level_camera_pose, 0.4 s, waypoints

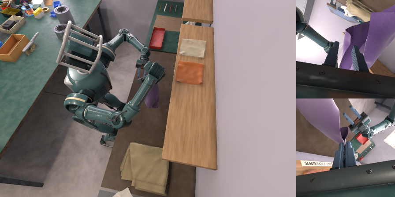R 23 719 622, -8 78 62, -72 -47 50, 2. L -47 910 751, -14 20 -97, 97 21 -10, 30. Base. Camera 1929, 0 85 53, 100 0 0
R506680406492578562428453550002 L488728438486520403597521490030 B500500500

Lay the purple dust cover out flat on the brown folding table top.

R506680405492578562428453550004 L490727423491524403599514494030
